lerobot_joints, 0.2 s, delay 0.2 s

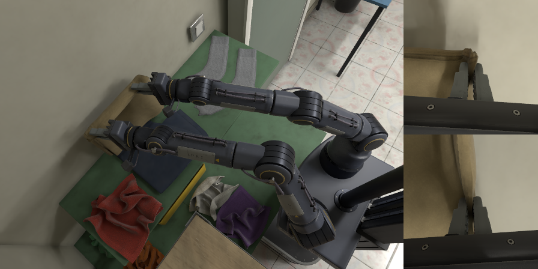R joints -46 65 -36 31 4 17 -76, 753 189 1364, 90 40 -15, 17 0 99, 7. L joints -31 43 -63 62 -14 6 119, 752 381 1364, 90 41 -15, 16 0 99, 7. Torso joints 593. Base. Camera 242 409 2070, 31 -27 -91, -80 -59 -10
{"right_j1.pos": -45.9, "right_j2.pos": 65.0, "right_j3.pos": -35.6, "right_j4.pos": 31.1, "right_j5.pos": 3.6, "right_j6.pos": 17.2, "right_j7.pos": -75.6, "right_grip.pos": 6, "left_j1.pos": -30.8, "left_j2.pos": 42.6, "left_j3.pos": -62.5, "left_j4.pos": 62.3, "left_j5.pos": -13.5, "left_j6.pos": 5.8, "left_j7.pos": 118.6, "left_grip.pos": 6, "t1.pos": 593.4, "forward.pos": 0.0, "left.pos": 0.0, "turn_left.pos": 0.0}

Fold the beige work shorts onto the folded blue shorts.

{"right_j1.pos": -44.7, "right_j2.pos": 67.1, "right_j3.pos": -35.9, "right_j4.pos": 27.8, "right_j5.pos": 3.4, "right_j6.pos": 16.7, "right_j7.pos": -75.2, "right_grip.pos": 5, "left_j1.pos": -28.9, "left_j2.pos": 43.9, "left_j3.pos": -62.0, "left_j4.pos": 60.5, "left_j5.pos": -12.7, "left_j6.pos": 4.8, "left_j7.pos": 119.1, "left_grip.pos": 4, "t1.pos": 593.5, "forward.pos": 0.0, "left.pos": 0.0, "turn_left.pos": 0.0}
